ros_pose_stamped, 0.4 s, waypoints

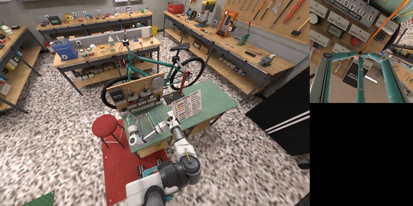R 597 69 232, 99 1 -12, -1 100 0, 5, tips 0 -19 198, 3 1 200, -4 0 200. Base. Camera 12 -26 1166, 57 -17 -80, -30 -95 -1
pose: {position: {x: 0.5965, y: 0.0686, z: 0.2316}, orientation: {x: -0.003, y: 0.749, z: 0.005, w: 0.663}}
gripper: {position: 0.0047}
thumb: {thumb_x: 0.0000, thumb_y: -0.0189, thumb_z: 0.1978}
index: {index_x: 0.0027, index_y: 0.0008, index_z: 0.2003}
middle: {middle_x: -0.0045, middle_y: 0.0000, middle_z: 0.2001}
base: {forward: 0.0000, left: 0.0000, turn_left: 0.000}

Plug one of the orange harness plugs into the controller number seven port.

pose: {position: {x: 0.6065, y: 0.0669, z: 0.3450}, orientation: {x: -0.004, y: 0.764, z: 0.006, w: 0.646}}
gripper: {position: 0.0191}
thumb: {thumb_x: 0.0000, thumb_y: -0.0078, thumb_z: 0.1948}
index: {index_x: -0.0183, index_y: -0.0103, index_z: 0.1903}
middle: {middle_x: 0.0166, middle_y: -0.0090, middle_z: 0.1901}
base: {forward: 0.0003, left: 0.0004, turn_left: 0.000}
